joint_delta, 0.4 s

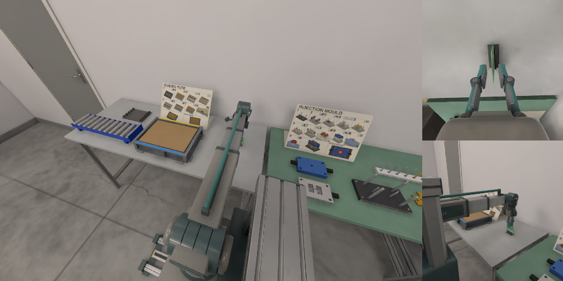R joints 90 91 119 118 0 -91 -90, 51 -697 80, 0 0 -100, 0 -100 0, 24. Torso joints 656. Base. Camera -19 93 799, 23 -67 -70, -95 -32 0

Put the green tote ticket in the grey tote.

R500499500500500501500476
